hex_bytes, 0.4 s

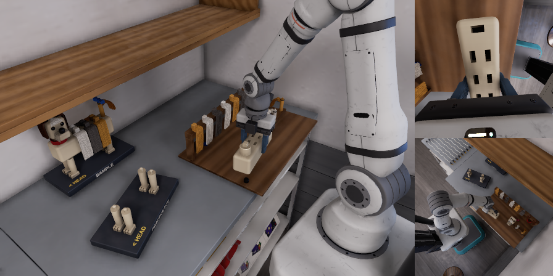R 139 604 763, 1 100 -1, 88 -2 -48, 58. Base. Camera 699, -1 60 80, 100 2 0

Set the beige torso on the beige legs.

3B05ED7348127F774A959800800800
